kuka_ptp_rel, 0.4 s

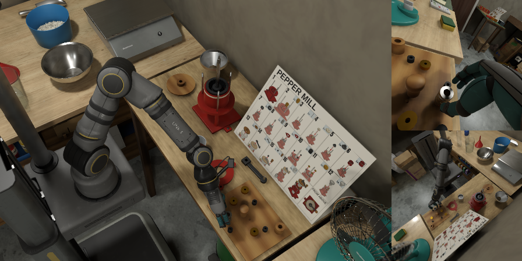R joints -20 30 -60 126 -30 21 118, 339 -312 57, 27 -14 -95, -46 -89 0, 40, tips 13 13 105, 18 66 105, 4 66 105. Torso joints 572. Base. Camera -2 -683 1183, 31 49 -81, 84 -54 0

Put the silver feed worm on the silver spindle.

PTP_REL {A1 1.62, A2 2.12, A3 1.74, A4 -1.08, A5 1.19, A6 -0.91, A7 0.09}
GRIP(40.2)
